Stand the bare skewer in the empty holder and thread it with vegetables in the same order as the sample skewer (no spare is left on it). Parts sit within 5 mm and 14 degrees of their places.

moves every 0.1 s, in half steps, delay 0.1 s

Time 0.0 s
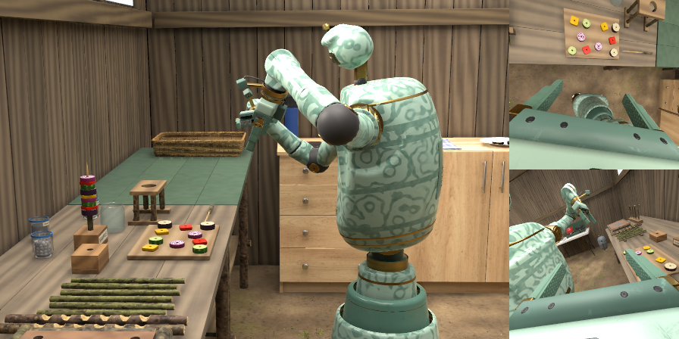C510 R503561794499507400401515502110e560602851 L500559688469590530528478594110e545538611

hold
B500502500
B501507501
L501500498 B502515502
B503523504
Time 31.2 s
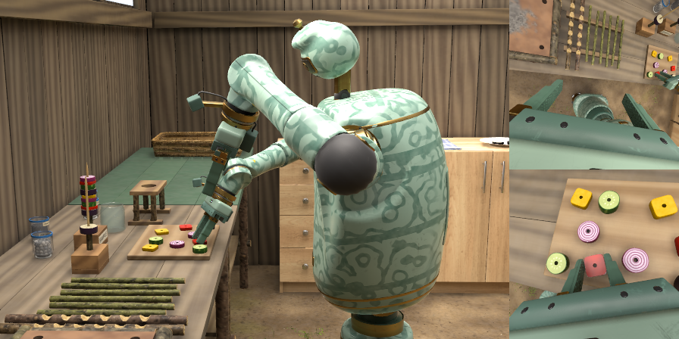C510 R459630703449584482467500595036e537572764 L478560567465590526516478596110e532538496

R475418486500506500500
R457416474500506500500e445486486
R442422465500508500500
R432428458500510500500
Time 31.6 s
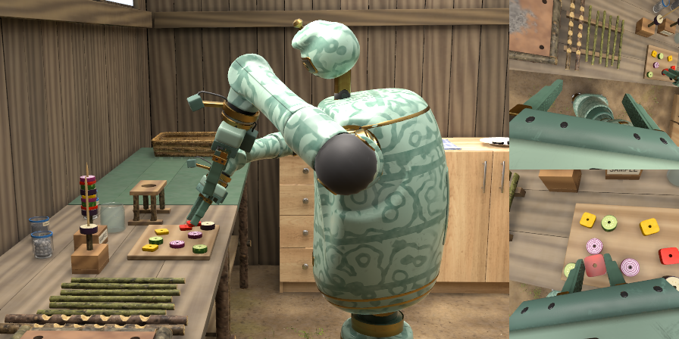C510 R454616700448584484471500596036e531570763 L478559567465590526516478596110e532538496

R427430455499510502500
R426432452499510502500
R428432453500510500500
R429432456500512500500
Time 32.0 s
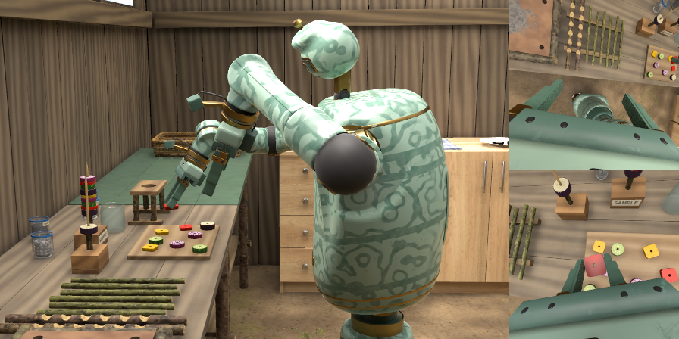C510 R437600690447584488478500598036e508567751 L478560567465590526516478596110e532538496

R426432456501512503500
R429436456501510503500e435452439
R429436456500508500500e441442437
R429436456499508502500e445440433
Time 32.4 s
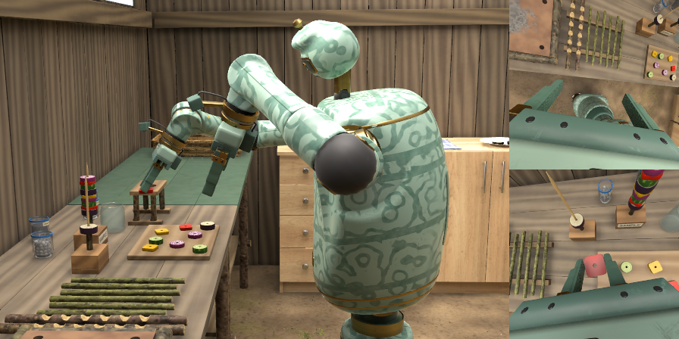C510 R422587680446584493486500599036e494557738 L478559567465590526516478596110e532538496

R430442457499510502500e454440432
R431446460499510502500e458446425
R435452465499508502500
R449466472
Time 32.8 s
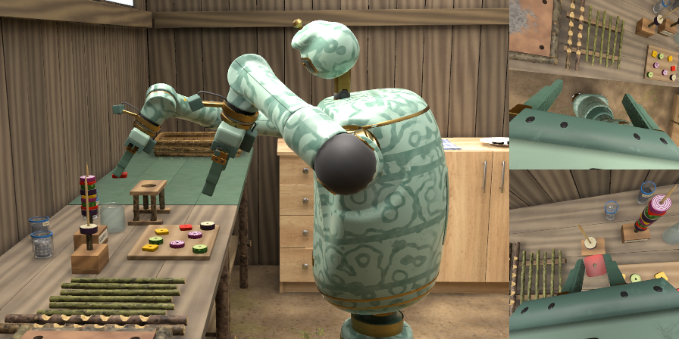C510 R409576673446584496492500600036e487548726 L478559567465590526516478596110e532538496

R464478482501502503500
R481490492
hold
hold
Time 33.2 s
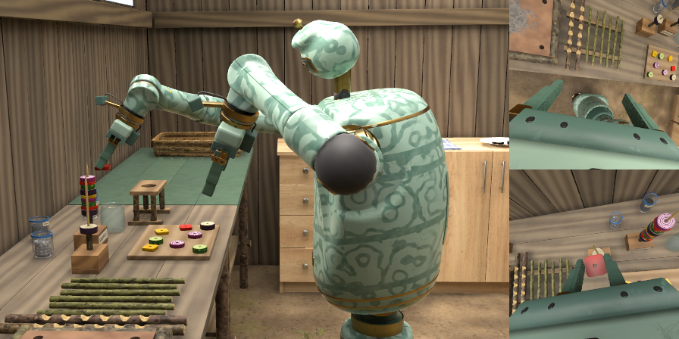C510 R401571668445584497495500600036e483544716 L478560567465590526516478596110e532538496

hold
R486500500
R468500498
R454504497
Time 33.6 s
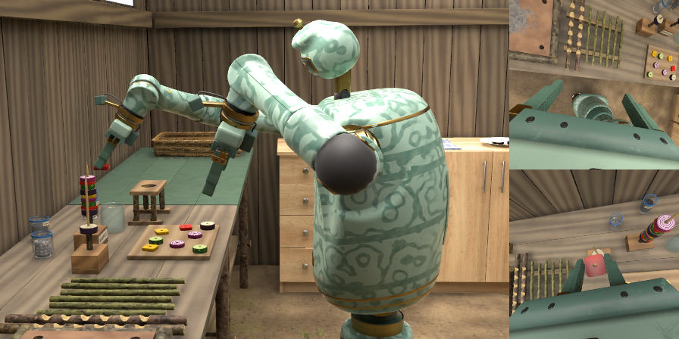C510 R399571668445584497494500600036e482544713 L478559567465590526516478596110e532538496

R452508497
R464518500
R483528501
R494536501
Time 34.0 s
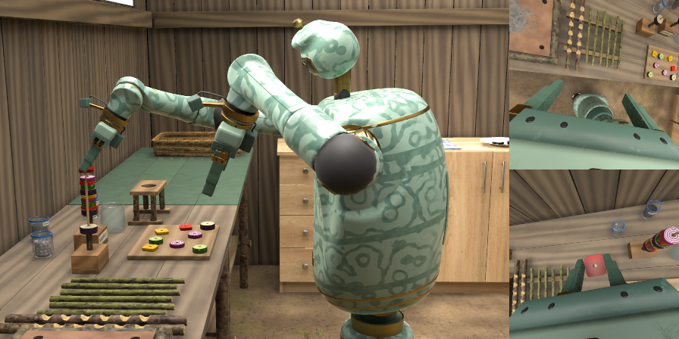C510 R390574668445584497494500600036e480545706 L478560567465590526516478596110e532538496

R499544502500502500500
R500562500
R500580500e502538511
R502590501e502542511
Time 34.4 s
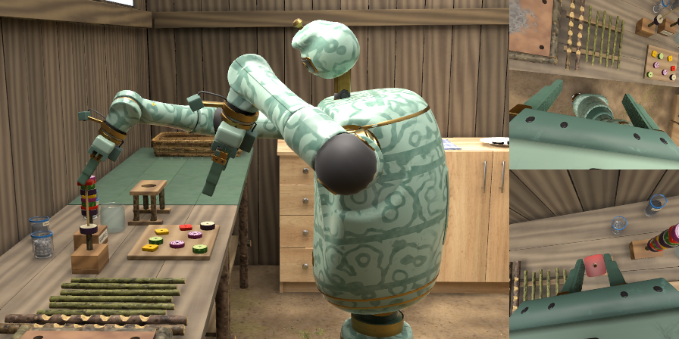C510 R390583668445584498495500600036e480549707 L478559567465590526516478596110e532538496

R501592503
R503582499
R503566499
R503546499
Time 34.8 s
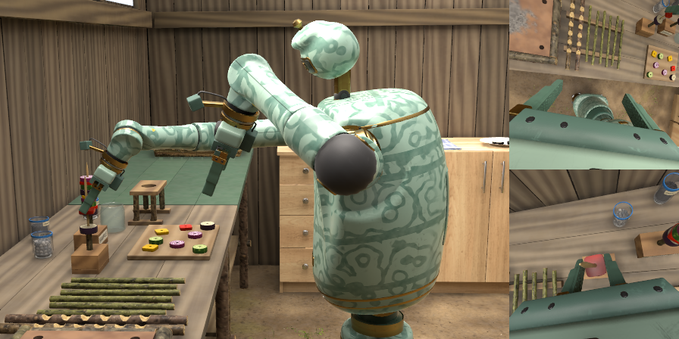C510 R390601668446584498495500600036e481559708 L478559567465590526516478596110e532538496

R502530501
R500514500
hold
hold
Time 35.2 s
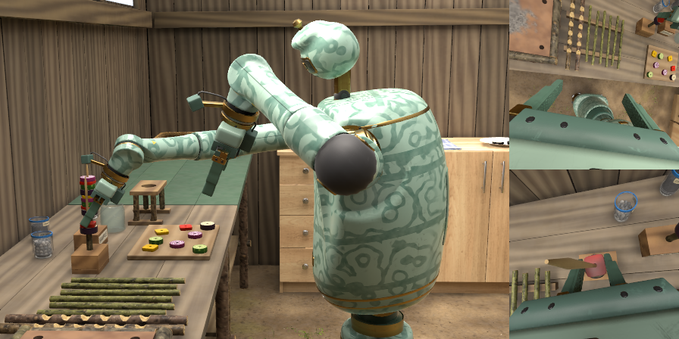C510 R390609668445584497495500600036e481563708 L478559567465590526516478596110e532538496

hold
R502500501500500500514
hold
hold
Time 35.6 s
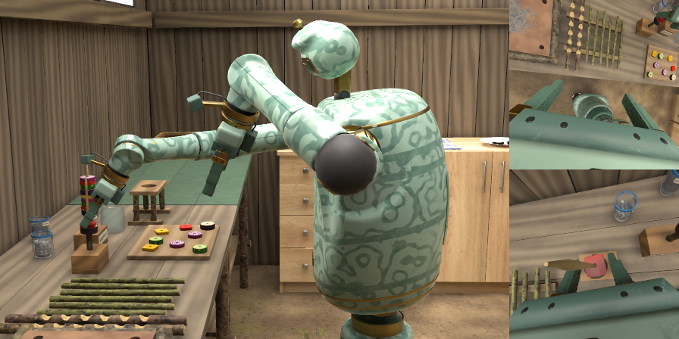C510 R390609668445584498495500600050e481563708 L478560567466590526516478596110e532538496

hold
R510496499
R523492501
R544488505500498500500
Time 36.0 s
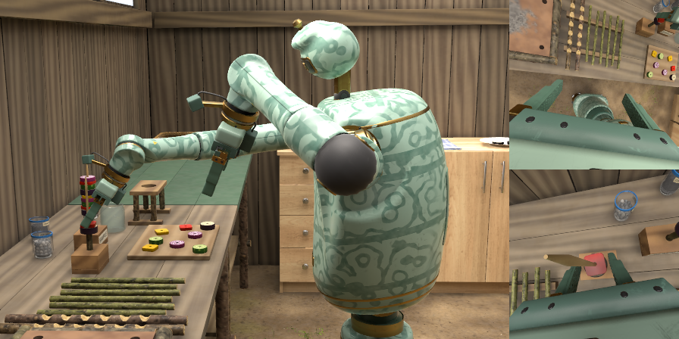C510 R391608668445584497495500600050e481563709 L478560567465590526516478596110e532538496

R566486512500496500500
R576490526500490500500
R574498544498480499500
R566508557498472499500
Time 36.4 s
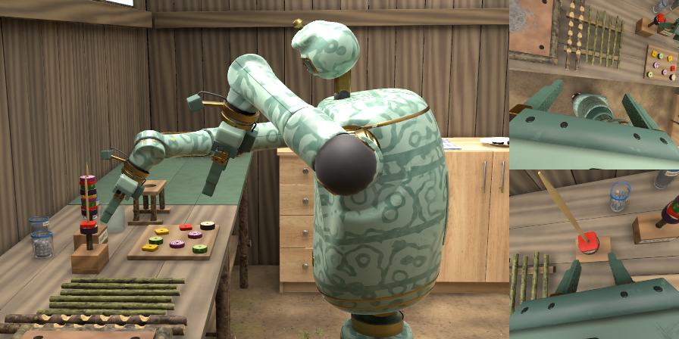C510 R406606673445583493487500599050e488563727 L478560567465590526516478596110e532538496

R556512568500468500500
R553516573500466500503
R550520573499464502500
R550524570499464502500
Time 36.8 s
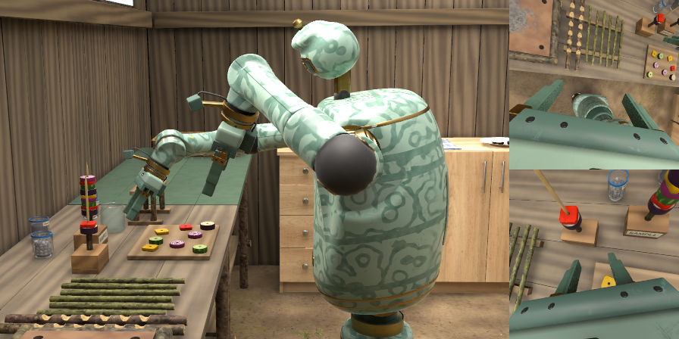C510 R417610687448583480464500593053e501565745 L478560567465590526516478596110e532538496

R548528569499466502500
R544534564499468502500
R542542561499470502500
R535538549499476502500
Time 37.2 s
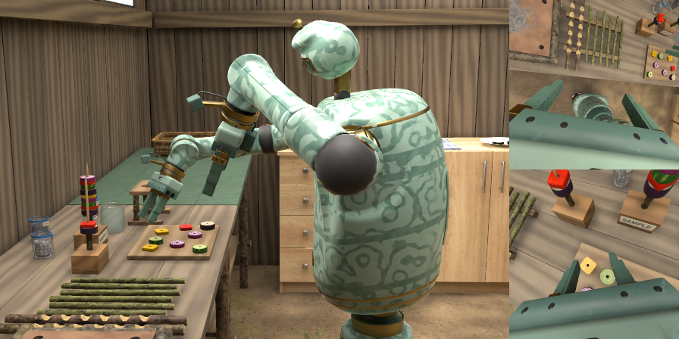C510 R425616699452582469446500584053e512567754 L478559567465590526516478596110e532538496

R525532535499482502500
R512520518499490502500
R505508508
hold
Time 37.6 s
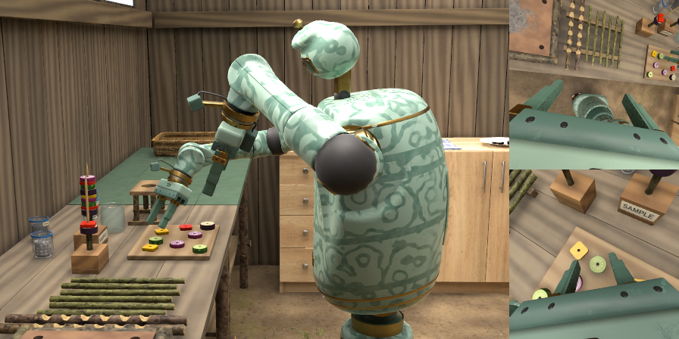C510 R430622706455581463436500577053e519569758 L478560567465590526516478596110e532538496

hold
hold
R498514496
R496528495500500500496
R495538497
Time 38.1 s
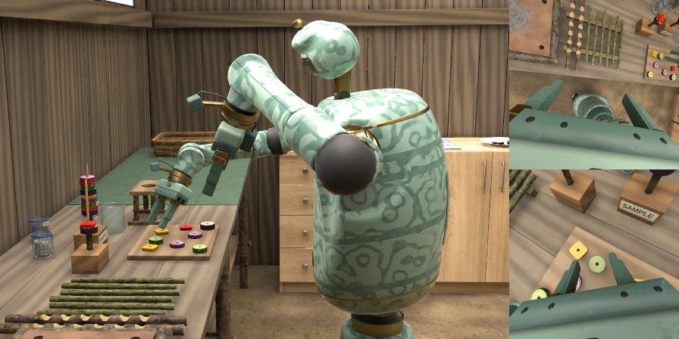C510 R429623706455581463437500577053e519569758 L478559567465590526516478596110e532538496

R497540498
R498536499
R500528500
R502516501
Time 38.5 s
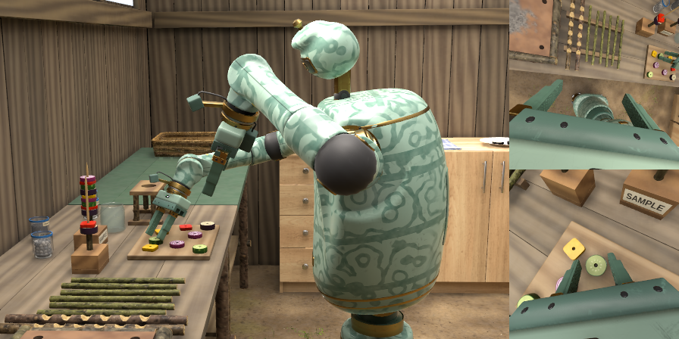C510 R429631705455581463436500577049e518573756 L478560567465590526516478596110e532538496

hold
hold
R500498500500500500496
hold
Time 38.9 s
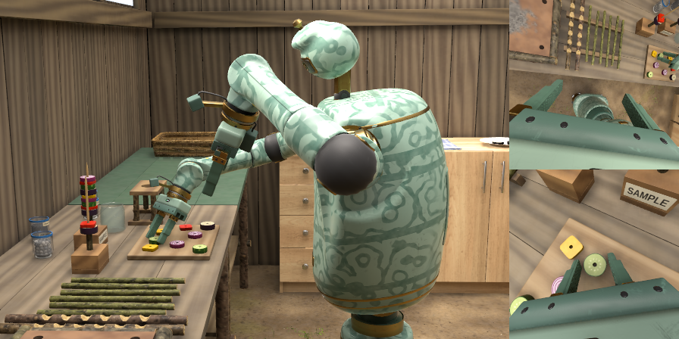C510 R429633705455581463436500577048e518574756 L478559567465590526516478596110e532538496

R501498498500500500496
hold
R500500500502500501496
hold
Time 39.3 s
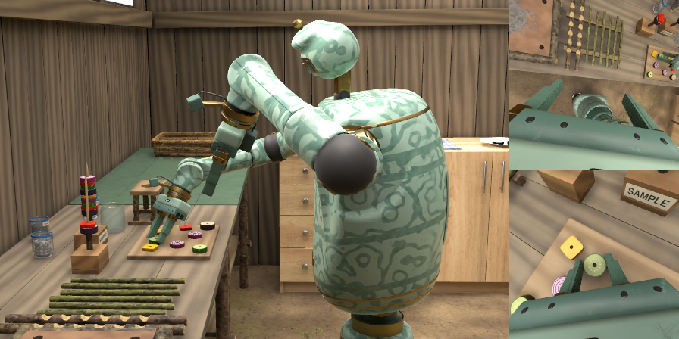C510 R429633705455581463436500577040e518574756 L478560567465590526516478596110e532538496

R500500500500500500500
R502500501500500500496
hold
hold
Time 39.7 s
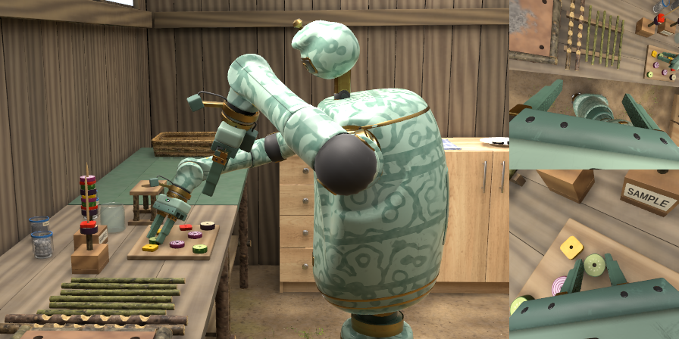C510 R429633705455581463436500577039e518574756 L478560567465590526516478596110e532538496

R500484500
R499464497500502500500
R494436491500504500506
R489418483500506500500
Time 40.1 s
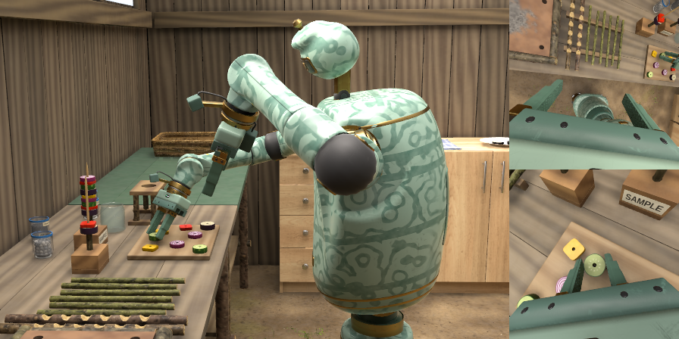C510 R428626705454581464438499578038e517571756 L478560567465590526516478596110e532538496

R481412474500510500500
R472412463500514500500
R467414452500514500500
R465416448500516500500
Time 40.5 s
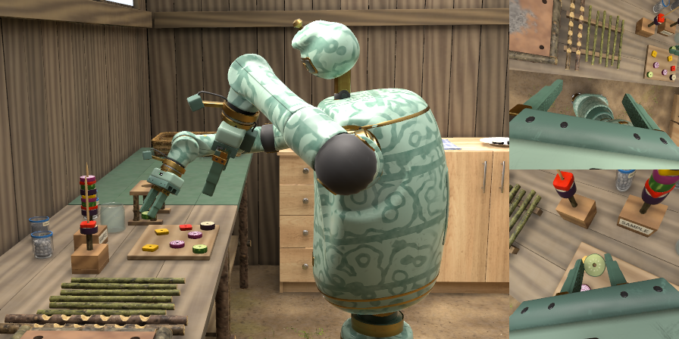C510 R423608697451581468445499583038e511565753 L478560567465590526516478596110e532538496

R462420449500516500500
R462418449499516502500
R463420447499516502500
R462422449500516500500
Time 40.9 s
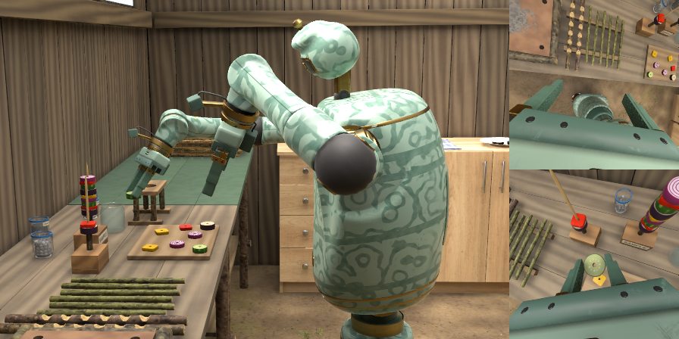C510 R416593688448581473454500589038e502560747 L478560567465590526516478596110e532538496

R459426449500516500500
R457430448500514500500
R456438450500512500500
R457446456499510502500
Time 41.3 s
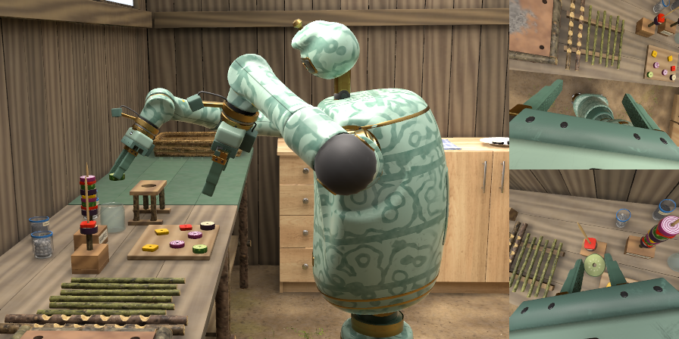C510 R407578677446582479463500593038e492551736 L478560567465590526516478596110e532538496

R465462465501508503500
R475476476501506503500
R486488488
hold
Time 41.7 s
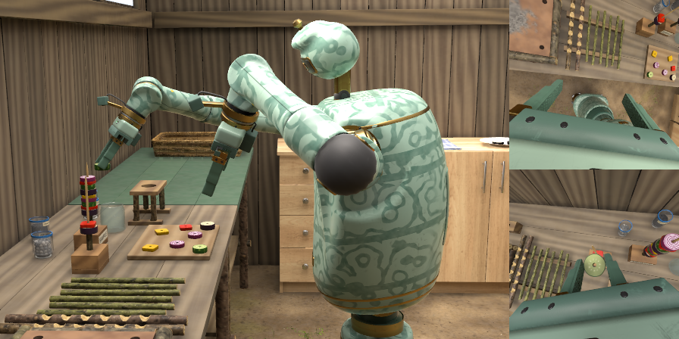C510 R400571670444581482469499595038e486545725 L478560567465590526516478596110e532538496

R502498501500500500500
R502500501
hold
R498500499
R484500495
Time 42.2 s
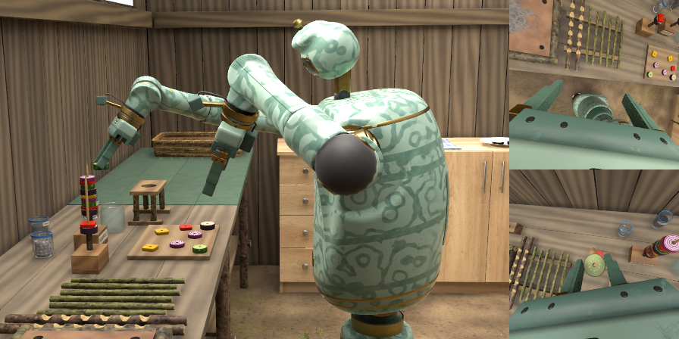C510 R400571670444581482469499595038e486545724 L478560567465590526516478596110e532538496

R468500491
R458506487
R459512485
R473524490
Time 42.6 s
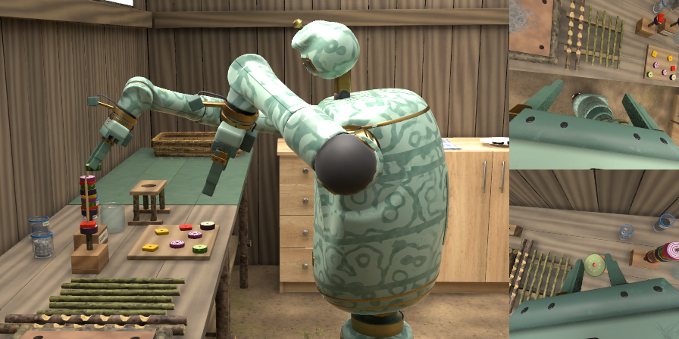C510 R393572668445581482468500595038e482545715 L478560567465590526516478596110e532538496

R488534497
R497550501
R502564501
R503584499
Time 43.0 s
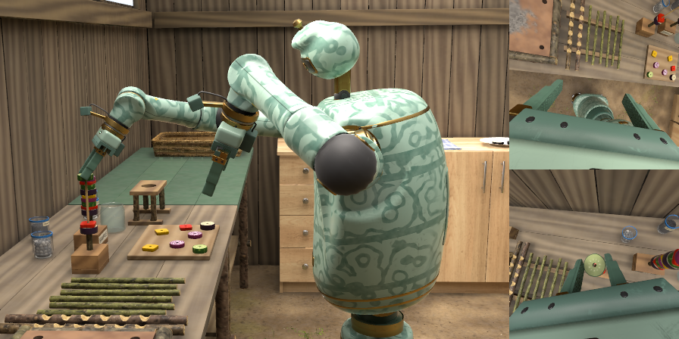C510 R390579667444581482469499595038e482548714 L478559567465590526516478596110e532538496

R502596501
R502592501
R502578501
R502556501
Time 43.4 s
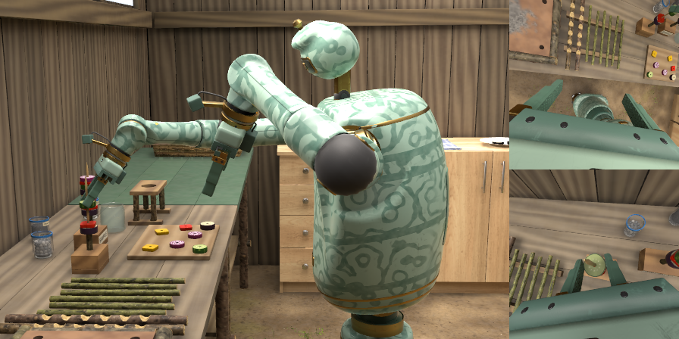C510 R390598667444581482468499595038e483558715 L478560567465590526516478596110e532538496

R503536499
R503516499
hold
hold
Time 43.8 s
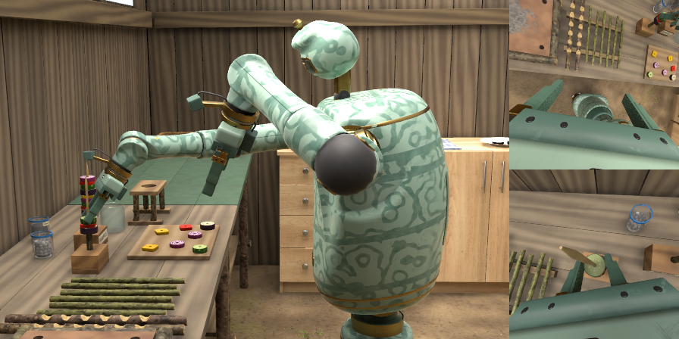C510 R391606667444581482468499595038e483563715 L478559567465590526516478596110e532538496

R500502500
R500502500498500499514
hold
hold
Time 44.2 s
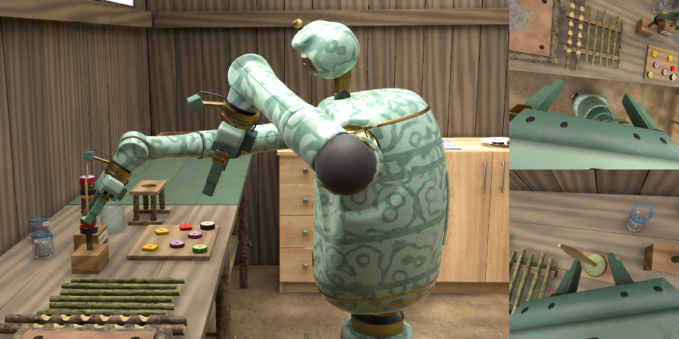C510 R391607667444581482468500595052e483563715 L478560567465590526516478596110e532538496

R500496500
R503496502
R516494505
R533490512
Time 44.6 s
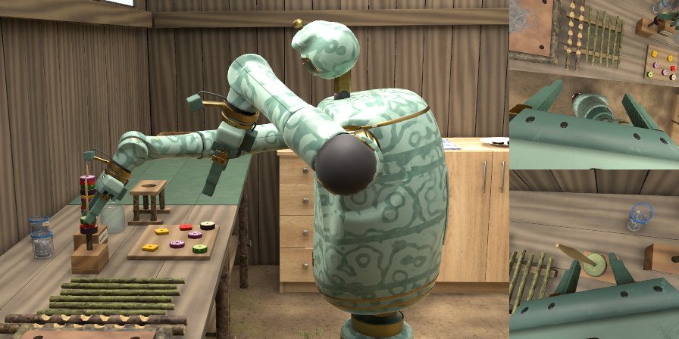C510 R391606668444581481468500595052e483563715 L478560567465590526516478596110e532538496

R557486518501500498500
R575488527
R587494538501498498500
R592504546
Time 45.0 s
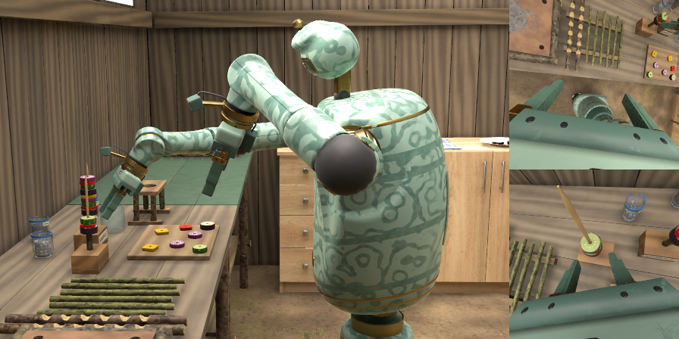C510 R403604672445581482468499595052e488563727 L478560567465590526516478596110e532538496

R590514552499496497500
R588522552501496496503
R585524553
R583528552501496498500
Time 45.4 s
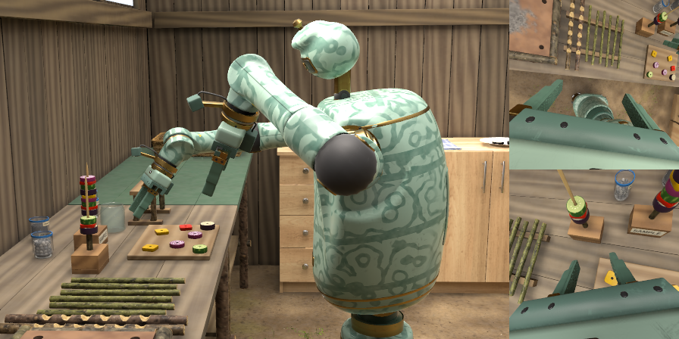C510 R421607683446582481466500594055e500564744 L478560567466590526516478596110e532538496

R580532552499496497500
R577538550
R569544545502498497500
R560546537
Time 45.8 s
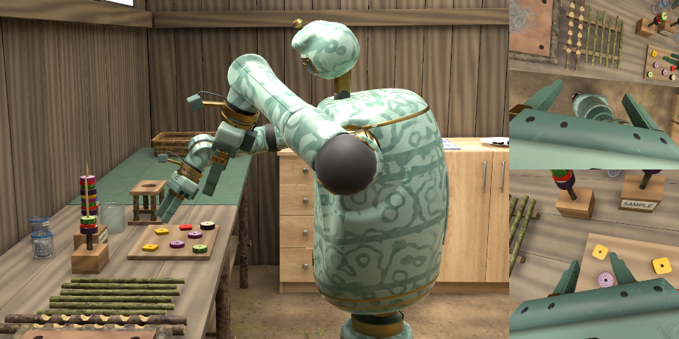C510 R439615694447583480464500593055e518566758 L478559567465590526516478596110e532538496

R543540526499498497500
R527528517
R513514509
hold
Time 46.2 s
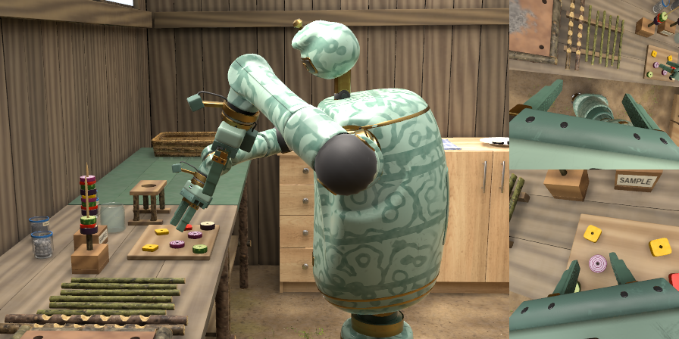C510 R445621698448583479464500593055e524567761 L478559567465590526516478596110e532538496

hold
hold
R497514498502498501500
R491528496502498501496
R491540496
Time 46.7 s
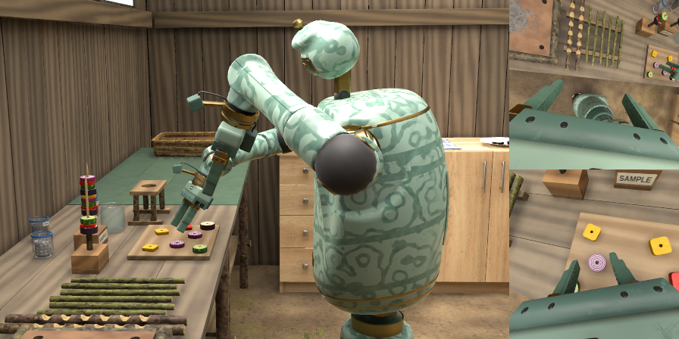C510 R445624698448583480463500593055e524569760 L478559567465590526516478596110e532538496

R494540498500500500496
R498536499
R500528500
R502516501
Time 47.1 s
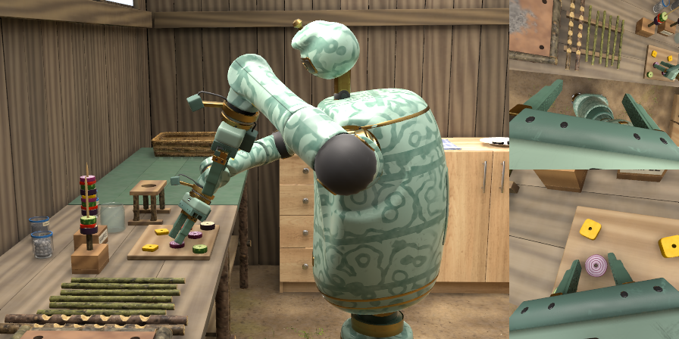C510 R444631698448583479462500593050e523572759 L478560567465590526516478596110e532538496

hold
hold
R500498500500500500496
hold
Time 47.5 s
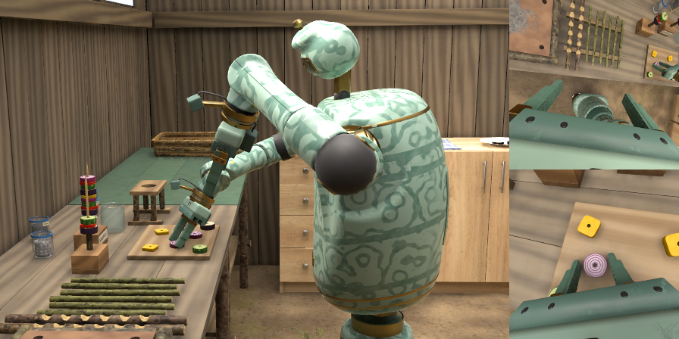C510 R444633698448583479463500593050e523573759 L478559567465590526516478596110e532538496

R500498500500500500496
hold
R501500498500500500496
hold
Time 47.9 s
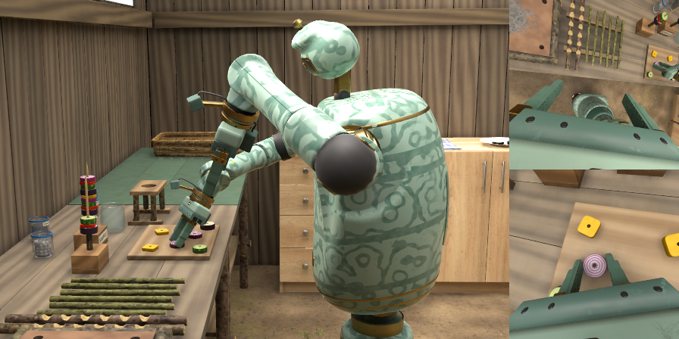C510 R444633698448583479463500593042e523573759 L478560567465590526516478596110e532538496

R502500501500500500496
hold
R502500501500500500496
hold
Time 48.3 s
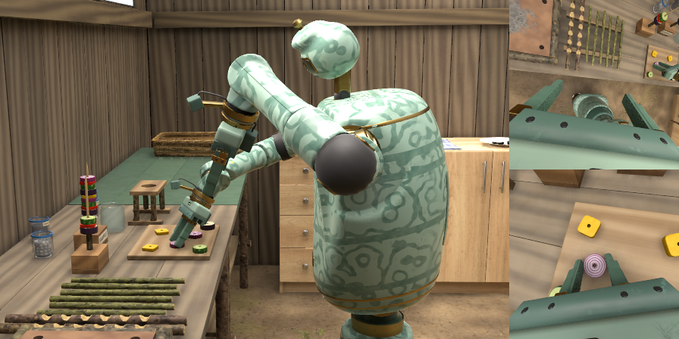C510 R444633698448583479462500593040e523573759 L478560567465590526516478596110e532538496

hold
R500482500e496486502
R498460499
R490434493
R481416485500502500500
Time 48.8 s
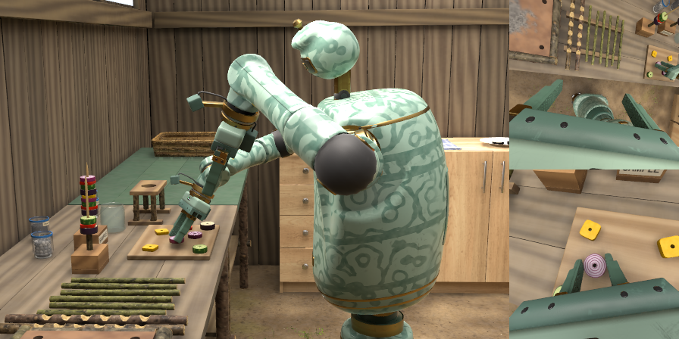C510 R444628698448583479463500593040e523570759 L478560567465590526516478596110e532538496

R465408477
R453412469500502500500
R443418463500502500500
R438418460
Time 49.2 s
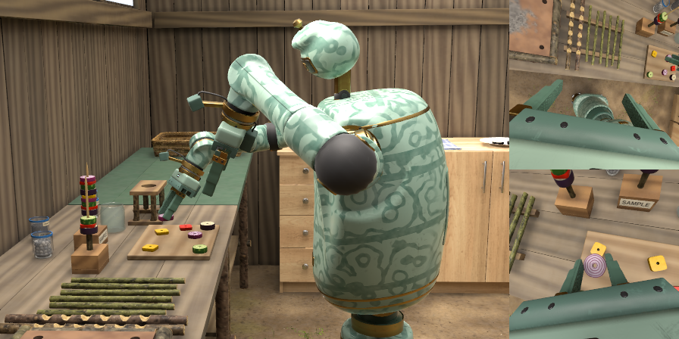C510 R436610692448583480464500593040e516565757 L478560567465590526516478596110e532538496

R438420460501504503500
R438418460
R438422460
R440424461500502500500
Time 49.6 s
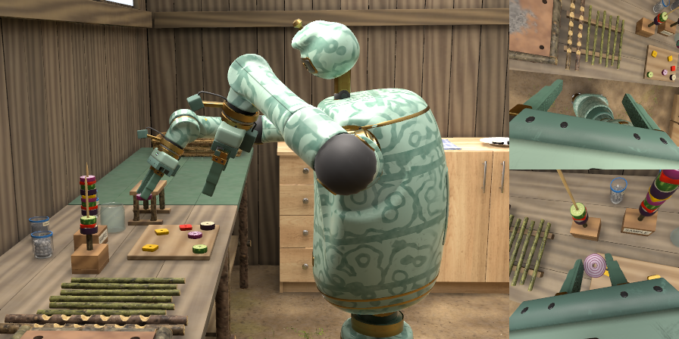C510 R421591683447583482466499594040e500557745 L478560567465590526516478596110e532538496

R438426460
R437430461500504500500
R439438462
R442446465499502502500
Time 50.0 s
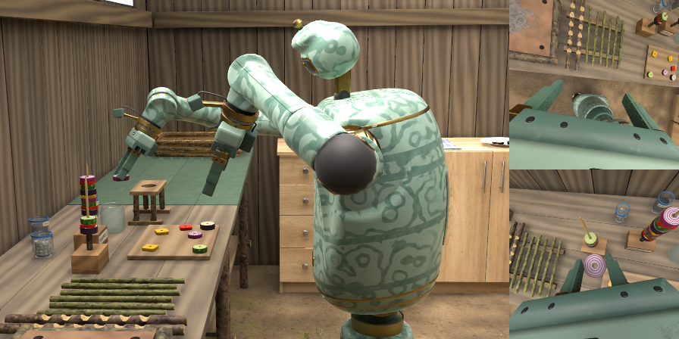C510 R409579676448583483468499595040e491550735 L478560567465590526516478596110e532538496

R454460472
R467474481
R484488492
R496496499
